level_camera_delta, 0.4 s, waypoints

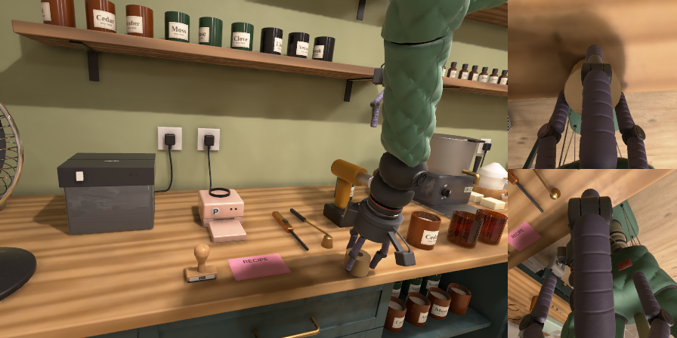R 331 46 638, 0 100 0, 95 0 31, 102. L 262 336 543, -6 96 29, 75 -15 65, 56. Camera 369, 2 26 97, 100 -7 0

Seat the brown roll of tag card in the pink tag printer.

R500500500500500500500 L379426562503494502494
